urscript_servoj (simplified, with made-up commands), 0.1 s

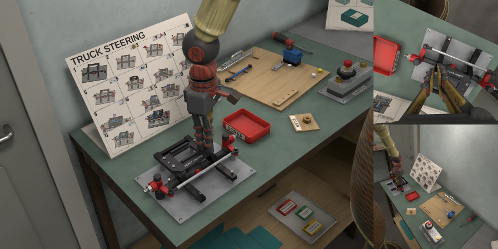R joints -39 26 41 88 0 25 10, 446 337 958, 0 -1 -100, -49 87 0, 8. Torso joints 415. Base. Camera -200 773 1621, 68 -40 -61, -55 -83 -7
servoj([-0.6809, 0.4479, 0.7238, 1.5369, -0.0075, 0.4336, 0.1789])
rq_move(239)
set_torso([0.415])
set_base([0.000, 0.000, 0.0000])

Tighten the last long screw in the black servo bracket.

servoj([-0.6843, 0.4482, 0.7242, 1.5348, -0.0023, 0.4333, 0.5976])
rq_move(240)
